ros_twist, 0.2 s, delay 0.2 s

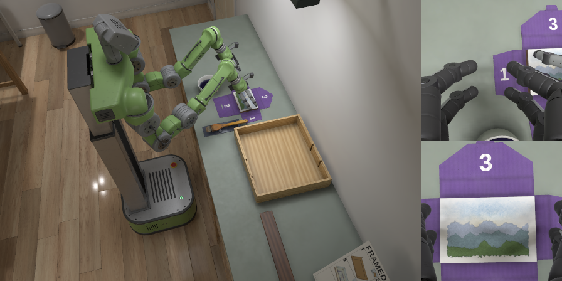R 629 44 50, 45 -1 -89, -1 -100 0, 126, tips 18 -79 144, 18 80 143, -18 81 143, -18 -81 143. L 609 215 106, 46 -11 -88, -9 -99 8, 34, tips 18 25 147, 18 -25 147, -18 -25 147, -18 25 146. Base. Camera 197 -1199 1429, 10 59 -80, 97 -25 -7

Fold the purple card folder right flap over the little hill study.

right_twist: {linear: {x: -0.002, y: -0.035, z: 0.044}, angular: {x: 0.00, y: 0.00, z: 0.00}}
right_gripper: {position: 0.117}
right_thumb: {thumb_x: 0.000, thumb_y: 0.010, thumb_z: -0.002}
right_index: {index_x: 0.000, index_y: -0.028, index_z: -0.002}
right_middle: {middle_x: 0.000, middle_y: -0.029, middle_z: 0.000}
right_ring: {ring_x: 0.000, ring_y: 0.032, ring_z: -0.001}
left_twist: {linear: {x: 0.000, y: 0.000, z: 0.000}, angular: {x: 0.00, y: 0.00, z: 0.00}}
left_gripper: {position: 0.034}
left_thumb: {thumb_x: 0.000, thumb_y: 0.000, thumb_z: 0.000}
left_index: {index_x: 0.000, index_y: 0.000, index_z: 0.000}
left_middle: {middle_x: 0.000, middle_y: 0.000, middle_z: 0.000}
left_ring: {ring_x: 0.000, ring_y: 0.000, ring_z: 0.000}
cmd_vel: {linear: {x: 0.000, y: 0.000}, angular: {z: 0.00}}
